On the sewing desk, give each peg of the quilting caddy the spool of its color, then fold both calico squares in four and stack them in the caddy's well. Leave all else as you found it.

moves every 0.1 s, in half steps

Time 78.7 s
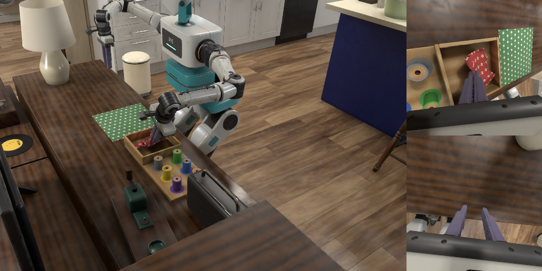C533 R379703726500600500448500586040e394637799 L457710560473587542453450573002e534657578

hold
L500500500
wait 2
L500500500500500500538
hold
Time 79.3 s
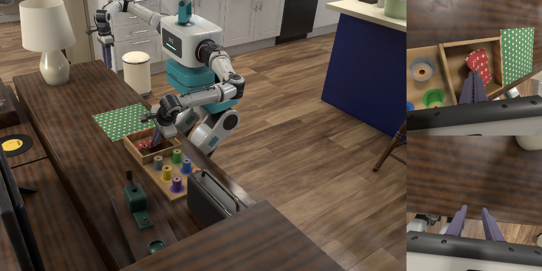C533 R379703726500600500448500586040e394637799 L457711559473587542453450573002e534658578

hold
hold
hold
hold
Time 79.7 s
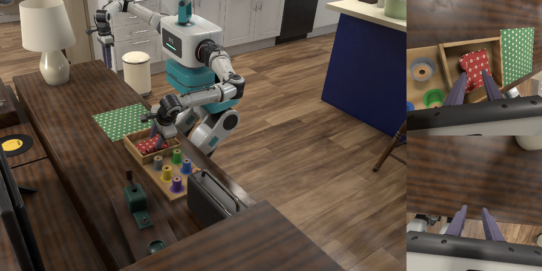C533 R379703726500600500448500586040e394637799 L457711559473587542453450573040e534658578

L501496498
Re500500500 L507480490e498488499
L511462483
L513454480
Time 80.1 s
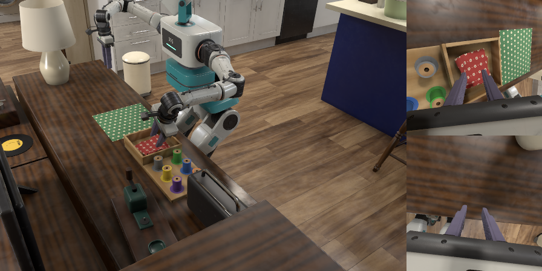C533 R379703726500600500448500586040e394637799 L459707557473587542453450573040e533656578

L512460482
L508478488
hold
L500500500
L500500500
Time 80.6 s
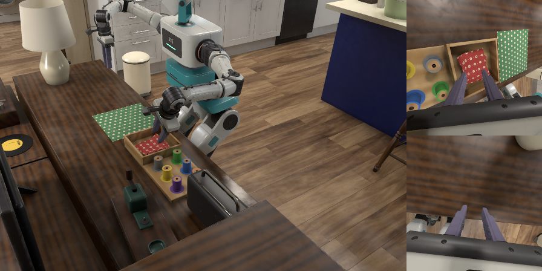C533 R379703726500600500448500586040e394637799 L460701555473587542453450573040e532654578

R502500497 L496500502
R513500480 L483500515497500498500
R529500459 L465502532493500496500
R543500438e480468444 L445504547488500492500
